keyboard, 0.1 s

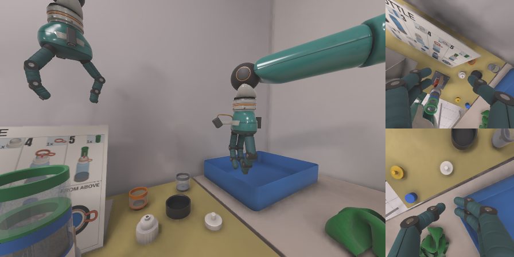R 135 124 345, -1 100 0, -7 0 100, 16, tips 0 -17 145, 12 16 146, -12 16 146. L -287 -59 309, 0 100 0, 60 -1 80, 68, tips 0 43 145, 12 -42 146, -12 -42 147. Base. Camera 282, 0 7 100, 100 0 0

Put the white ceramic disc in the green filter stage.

R> a19 f10 s4 x1
